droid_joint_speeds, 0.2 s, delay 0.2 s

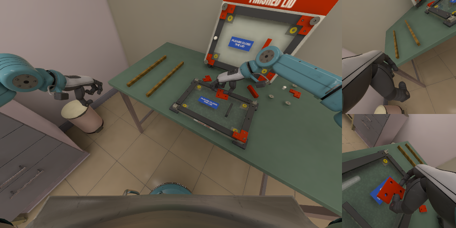R joints 82 49 -75 78 104 -61 -46, 578 -246 89, 0 0 -100, 40 92 0, 15, tips 16 26 107, 18 66 108, 6 45 62. L joints 54 74 -42 120 66 -64 25, 493 321 138, 1 0 -100, -95 31 -1, 22, tips 17 -22 106, 17 -73 108, 6 -44 74. Torso joints 258. Base. Head 0 55. Camera 160 0 501, 57 0 -82, 0 -100 0

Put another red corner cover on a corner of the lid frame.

[0.00, 0.00, 0.00, 0.00, 0.00, 0.00, 0.00, 1.00, 0.000, 0.000, 0.000, 0.000, 0.000, 0.000, 0.000, 0.000, 0.000, 0.00, -0.01, 0.00, 0.01, -0.02, -0.01, 0.01, 0.77, 0.000, 0.000, 0.000, 0.000, 0.000, 0.000, 0.000, 0.000, 0.000, 0.000, 0.013, 0.134, 0.36, 0.00, 0.00]
